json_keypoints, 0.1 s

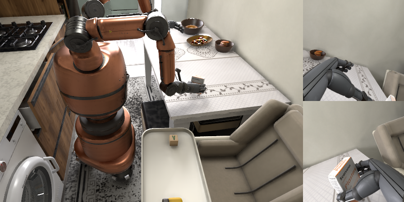R 595 -121 860, 46 80 -38, 86 -50 -1, 67, tips 13 0 105, 18 79 105, 3 80 105, -11 80 102. L 513 192 1049, 33 -90 -29, -94 -34 -2, 81, tips 13 10 103, 18 -89 104, 3 -89 105, -11 -90 102. Camera 276 -979 1480, 6 76 -65, 100 -7 0
{"right": {"points": [539.7, -217.4, 905.0, 557.7, -99.2, 860.2, 633.0, -143.2, 859.4], "thumb": [12.6, -0.2, 104.8], "index": [17.7, 79.2, 105.5], "middle": [3.2, 80.0, 105.3], "ring": [-10.6, 80.5, 102.0]}, "left": {"points": [473.7, 300.6, 1083.9, 465.5, 175.6, 1048.6, 560.3, 209.4, 1050.4], "thumb": [12.6, 10.3, 103.3], "index": [17.8, -89.0, 104.3], "middle": [3.3, -89.5, 105.3], "ring": [-10.6, -90.1, 102.1]}}

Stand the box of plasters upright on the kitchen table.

{"right": {"points": [541.1, -215.7, 897.4, 564.8, -100.8, 853.1, 627.9, -136.8, 853.1], "thumb": [12.2, 11.0, 105.5], "index": [17.6, 72.5, 106.2], "middle": [3.3, 76.3, 105.3], "ring": [-10.1, 78.1, 102.1]}, "left": {"points": [473.5, 300.5, 1083.9, 465.3, 175.5, 1048.7, 560.1, 209.3, 1050.5]}}
